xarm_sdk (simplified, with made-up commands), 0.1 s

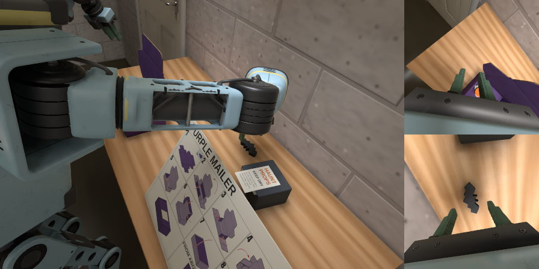R 557 -425 67, 1 0 -100, -83 56 0, 70. L 584 215 252, 46 -11 -88, 4 -99 14, 30. Base. Camera -140 -593 677, 66 34 -67, 51 -86 6
right.set_servo_cartesian([556.5, -425.0, 67.2, -179.9, 0.4, -124.1])
right.set_gripper_position(544)
left.set_servo_cartesian([583.6, 215.4, 252.1, 170.7, -26.8, 6.4])
left.set_gripper_position(231)
base.move(0.0, 0.0, 0.0)

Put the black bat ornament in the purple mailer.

right.set_servo_cartesian([556.6, -426.0, 50.2, -179.9, 0.4, -124.1])
left.set_servo_cartesian([583.5, 215.4, 252.2, 170.7, -26.8, 6.4])
